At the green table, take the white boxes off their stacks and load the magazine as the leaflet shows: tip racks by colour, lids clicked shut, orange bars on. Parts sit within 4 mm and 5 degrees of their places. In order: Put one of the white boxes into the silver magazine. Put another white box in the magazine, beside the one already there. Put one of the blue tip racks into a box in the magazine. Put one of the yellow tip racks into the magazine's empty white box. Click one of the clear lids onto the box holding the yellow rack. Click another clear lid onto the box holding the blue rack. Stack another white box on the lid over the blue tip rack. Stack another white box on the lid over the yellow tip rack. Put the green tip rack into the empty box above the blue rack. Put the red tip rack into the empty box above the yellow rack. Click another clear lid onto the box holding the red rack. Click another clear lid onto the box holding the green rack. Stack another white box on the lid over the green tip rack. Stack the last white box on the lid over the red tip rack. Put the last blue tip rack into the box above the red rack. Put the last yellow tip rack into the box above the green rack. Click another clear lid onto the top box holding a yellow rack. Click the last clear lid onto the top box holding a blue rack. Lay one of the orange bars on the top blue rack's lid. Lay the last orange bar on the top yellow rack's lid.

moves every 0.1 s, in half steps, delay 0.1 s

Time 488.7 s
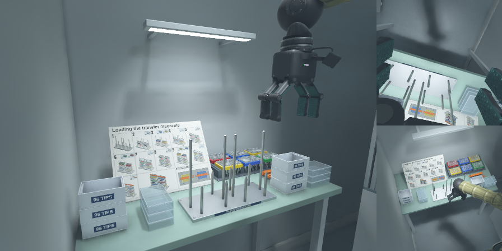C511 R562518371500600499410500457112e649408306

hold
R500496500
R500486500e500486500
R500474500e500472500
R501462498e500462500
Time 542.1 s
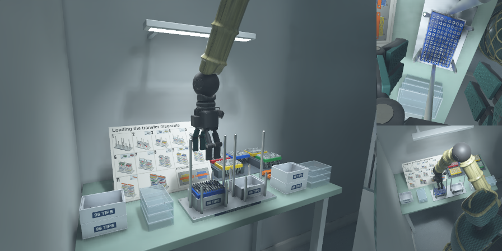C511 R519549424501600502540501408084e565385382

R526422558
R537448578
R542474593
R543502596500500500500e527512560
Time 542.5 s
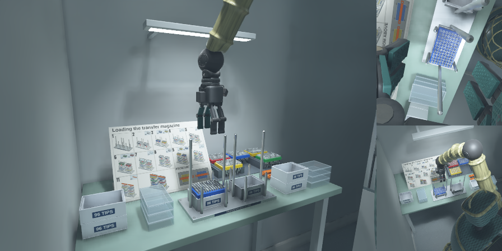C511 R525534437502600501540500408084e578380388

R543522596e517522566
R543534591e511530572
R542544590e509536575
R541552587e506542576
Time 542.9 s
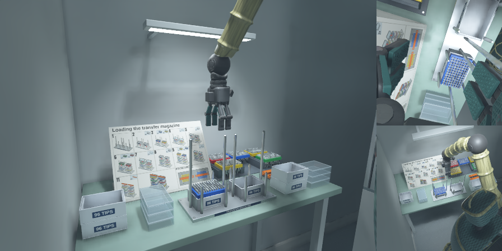C511 R535539457501600500540500408084e582386404

R539558584e506548576
R536562580e505550573
R537568575e505556573
R536572573e504560572
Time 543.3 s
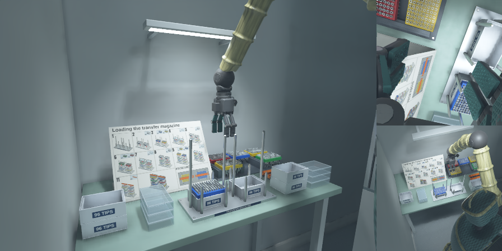C511 R543551475501600500540500408084e584397421

R533578569502500501500e502564571
R526578558e499564564
R519576542e495562555
R511564525e493550540
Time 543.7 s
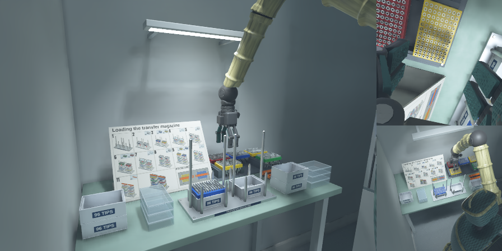C511 R550568489501600500540499408084e585411435

R504544509e491534523
R498524499e492518509
Re495506501
hold
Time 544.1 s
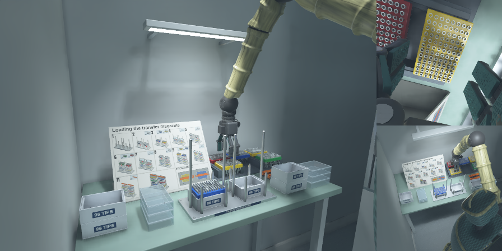C511 R550577492501600500540500408084e583416438

hold
hold
R500508500
R500518500
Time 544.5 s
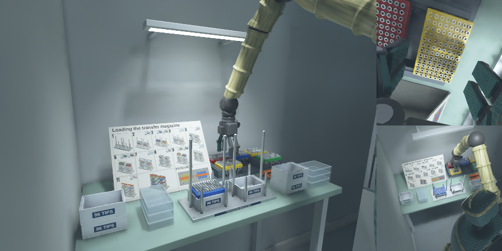C511 R550576492501600501540500408084e583416438

R498534499
R497546498
R498550499
R498542499
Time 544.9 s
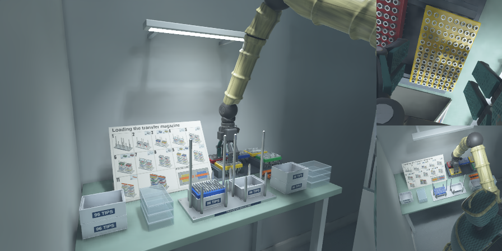C511 R550586492501600501540500408084e581423442

R501530498
R501518498
R501508498
hold
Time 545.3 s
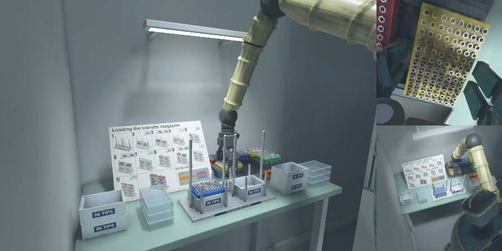C511 R550591491501600501540500408084e580426444

hold
R498498499500500500477
hold
hold
hold
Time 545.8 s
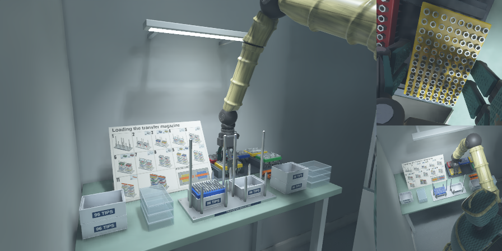C511 R550591491501600501540500408073e580426444

hold
hold
R501490498
R501476498
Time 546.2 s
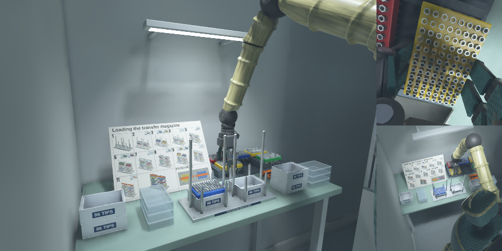C511 R550591491501600501540500408073e580426444

R498452499
R499430497
R500412496e519438465
R501402494e521432457
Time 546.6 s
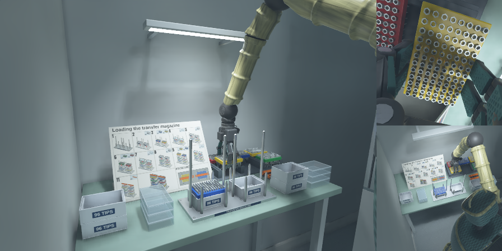C511 R550579491501600501540500408073e583416438

R503398483e524428452
R504402470e526428445
R505406456e524428440
R508412447498500499500e525430435
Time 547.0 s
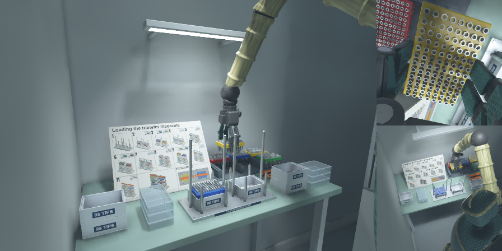C511 R551558487501600501540501408073e589400426

R510416441e525432431
R511420434
R513424428
R513430424
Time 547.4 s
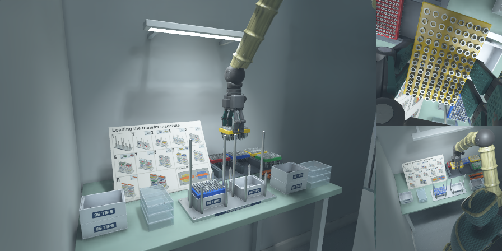C511 R553540474501600501540501408073e595385411

R510434420
R511438418
R514444415
R515452413
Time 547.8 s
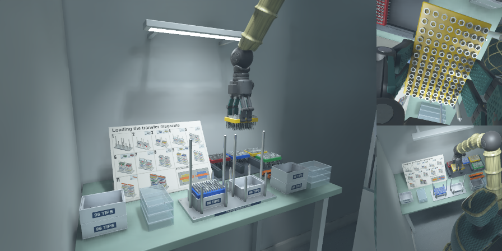C511 R556526457501600501540501408073e602374393

R513472419e517470433
R510494432e506482455
R505512461e498496485
R501522487e491504507
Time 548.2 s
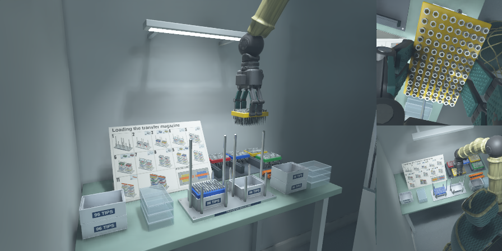C511 R559521441501600501540501408073e604369383

Re494506510
hold
R499498497
hold
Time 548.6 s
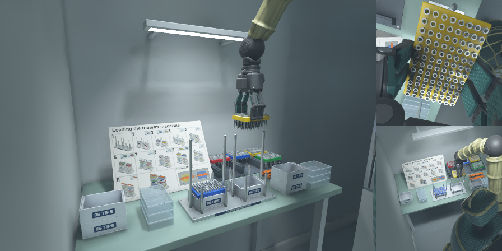C511 R559524441501600500540500408073e603370384

hold
hold
hold
R500500500
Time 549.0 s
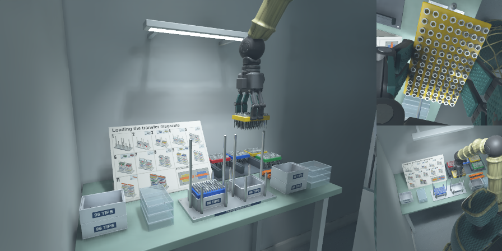C511 R559524441501600500540500408073e603370384

hold
hold
R500510500
R500520500
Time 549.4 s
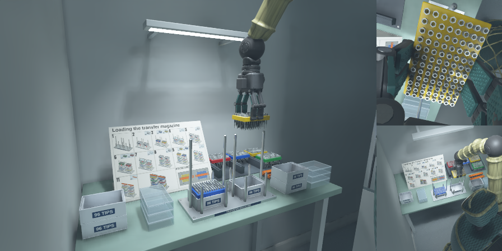C511 R559524441501600500540500408073e603370385

R500530500
R500540500
R501556498
R501568498
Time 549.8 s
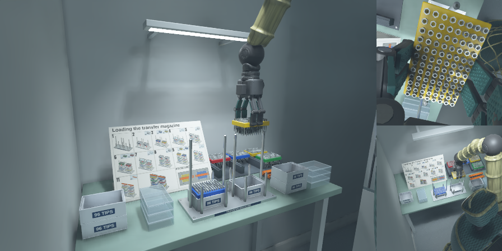C511 R559532441501600500540500408073e598374391

R500578500
R500582500
R500582500
R501580498
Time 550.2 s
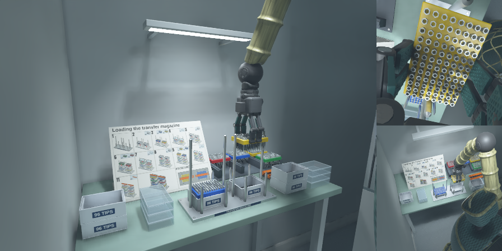C511 R559550441501600500540500408073e588384404

R501580498
R501582498
R500582500
R500580500
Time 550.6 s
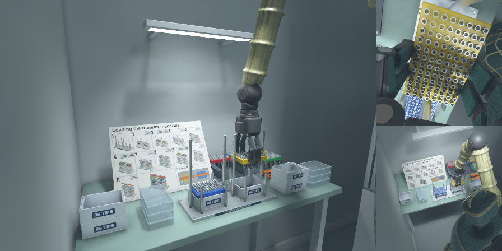C511 R559568441501600500540500408073e578396416

R499574497
R499566497
R501548498
R501530498
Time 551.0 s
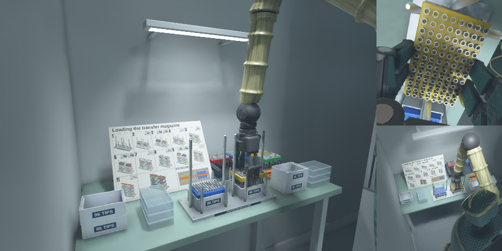C511 R559583441501600500540500408073e571408424

R500518500
R500514500
R500508500
hold
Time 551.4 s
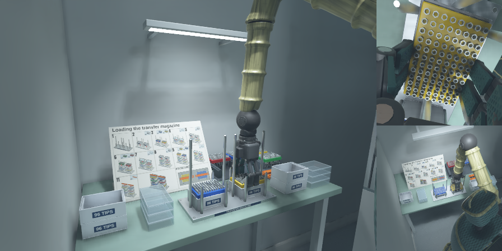C511 R559587441501600501540500408073e570411425

hold
R500504500500500500514
hold
hold
hold
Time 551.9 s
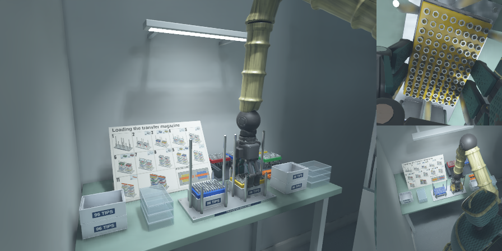C511 R559588441501600500540500408087e570411426

R501492498
R499480497
R498460499
R500436500
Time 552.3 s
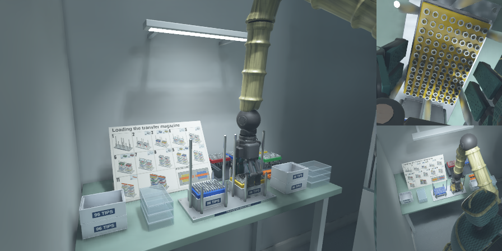C511 R559585441501600501540500408087e572407423

R501416498e533430448
R501400498e541422436
R503394499500500500510e555420435
R514396504e566426437
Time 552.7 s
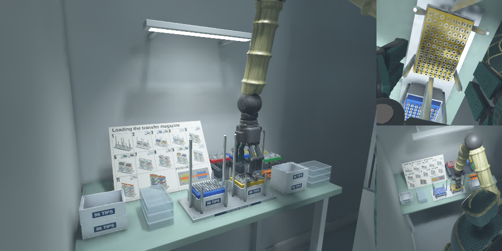C511 R559566441501600501540501408087e581391411

R538414514e572440454
R567440524e580458480
R590466533e581474504
R600488536e577488520
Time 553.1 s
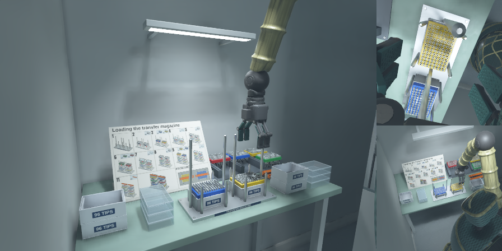C511 R570549444500600501540501408097e599381405

R601502537
R602510535
R603514534
R603520534
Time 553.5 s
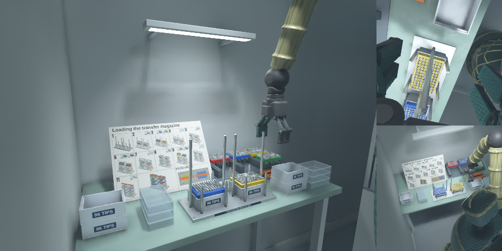C511 R589549451500600500540500408097e611381410

R602524535
R601528534
R601530534
R599534533
